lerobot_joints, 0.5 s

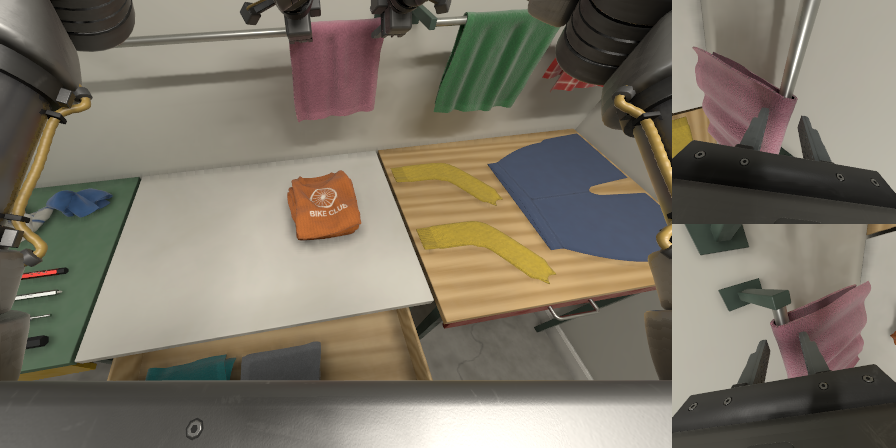R joints 110 8 -105 48 -43 -2 33, 851 -94 1336, 78 25 -57, -56 -10 -82, 42. L joints 117 -1 -119 54 -53 -9 66, 822 77 1338, 82 3 -57, 56 10 82, 41. Torso joints 868. Base. Head 0 54. Camera 122 0 1554, 58 0 -81, 0 -100 0
{"right_j1.pos": 109.5, "right_j2.pos": 8.3, "right_j3.pos": -105.3, "right_j4.pos": 48.2, "right_j5.pos": -43.4, "right_j6.pos": -1.7, "right_j7.pos": 33.2, "right_grip.pos": 38, "left_j1.pos": 116.8, "left_j2.pos": -1.2, "left_j3.pos": -119.2, "left_j4.pos": 53.7, "left_j5.pos": -52.6, "left_j6.pos": -8.7, "left_j7.pos": 65.7, "left_grip.pos": 38, "t1.pos": 867.8, "forward.pos": 0.0, "left.pos": 0.0, "turn_left.pos": 0.0, "pan.pos": 0.0, "tilt.pos": 54.4}

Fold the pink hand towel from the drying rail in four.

{"right_j1.pos": 107.4, "right_j2.pos": 4.9, "right_j3.pos": -106.5, "right_j4.pos": 40.3, "right_j5.pos": -41.7, "right_j6.pos": 1.5, "right_j7.pos": 30.7, "right_grip.pos": 34, "left_j1.pos": 114.1, "left_j2.pos": -2.4, "left_j3.pos": -120.2, "left_j4.pos": 48.7, "left_j5.pos": -50.5, "left_j6.pos": -7.6, "left_j7.pos": 63.2, "left_grip.pos": 32, "t1.pos": 867.9, "forward.pos": 0.1, "left.pos": 0.0, "turn_left.pos": 0.0, "pan.pos": 0.0, "tilt.pos": 54.4}
